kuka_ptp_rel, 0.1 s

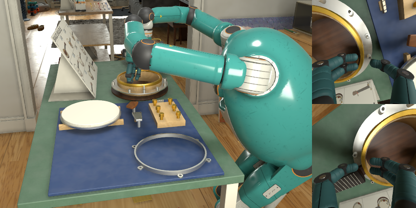R joints 106 85 -62 113 -79 94 152, 479 -270 76, 4 1 -100, 13 99 2, 23, tips 0 -21 129, 12 20 131, -12 19 131. L joints 125 27 -71 78 -86 97 160, 505 -81 76, 4 1 -100, 15 99 1, 24, tips 0 21 130, 12 -21 131, -12 -20 131. Torso joints 363. Base. Camera 281 1234 568, 9 -91 -41, -100 -10 0

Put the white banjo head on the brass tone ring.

R: PTP_REL {A1 1.25, A2 -2.84, A3 0.26, A4 -2.16, A5 0.42, A6 1.04, A7 0.53}
R: GRIP(59.8)
R: SET_thumb({thumb_x 0.0, thumb_y -4.3, thumb_z 5.3})
R: SET_index({index_x 0.0, index_y 5.0, index_z 6.6})
R: SET_middle({middle_x 0.0, middle_y 4.9, middle_z 6.6})
L: PTP_REL {A1 -0.54, A2 3.08, A3 0.89, A4 1.71, A5 0.56, A6 0.09, A7 -0.45}
L: GRIP(61.1)
L: SET_thumb({thumb_x 0.0, thumb_y 4.1, thumb_z 5.3})
L: SET_index({index_x 0.0, index_y -3.3, index_z 5.1})
L: SET_middle({middle_x 0.0, middle_y -2.9, middle_z 4.8})
